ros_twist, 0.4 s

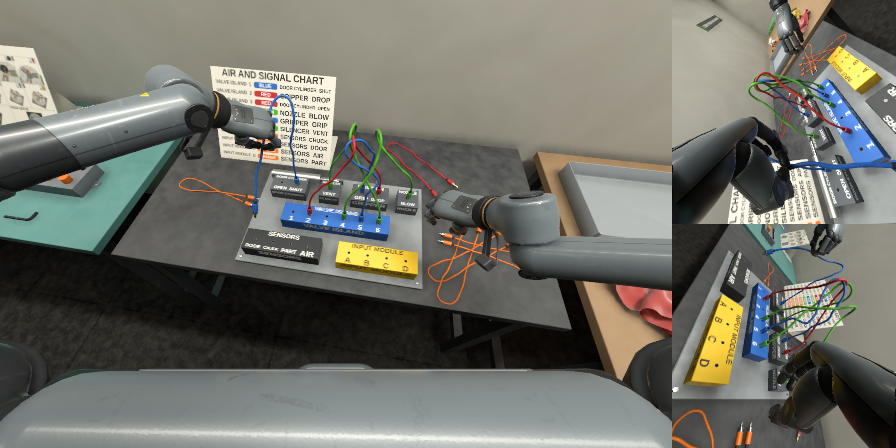R 459 -258 186, 25 -23 -94, 68 73 0, 29, tips 17 24 124, 26 69 125, 6 70 125, -15 70 121. L 621 174 281, 42 7 -90, -16 99 0, 0, tips 18 -37 108, 24 -51 110, 6 -45 64, -14 -42 56. Base. Head 0 57. Camera 120 0 715, 54 0 -84, 0 -100 0

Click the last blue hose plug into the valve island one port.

right_twist: {linear: {x: 0.006, y: 0.210, z: -0.025}, angular: {x: -0.15, y: -0.25, z: 0.15}}
right_gripper: {position: 0.029}
right_thumb: {thumb_x: 0.000, thumb_y: 0.000, thumb_z: 0.000}
right_index: {index_x: 0.000, index_y: 0.000, index_z: 0.000}
right_middle: {middle_x: 0.000, middle_y: 0.000, middle_z: 0.000}
right_ring: {ring_x: 0.000, ring_y: 0.000, ring_z: 0.000}
left_twist: {linear: {x: -0.027, y: -0.023, z: -0.001}, angular: {x: 0.01, y: -0.26, z: -0.28}}
left_gripper: {position: 0.000}
left_thumb: {thumb_x: 0.000, thumb_y: 0.000, thumb_z: 0.000}
left_index: {index_x: 0.000, index_y: 0.000, index_z: 0.000}
left_middle: {middle_x: 0.000, middle_y: 0.000, middle_z: 0.000}
left_ring: {ring_x: 0.000, ring_y: 0.000, ring_z: 0.000}
cmd_vel: {linear: {x: 0.000, y: 0.000}, angular: {z: 0.000}}
head: {pan: 0.00, tilt: 0.00}
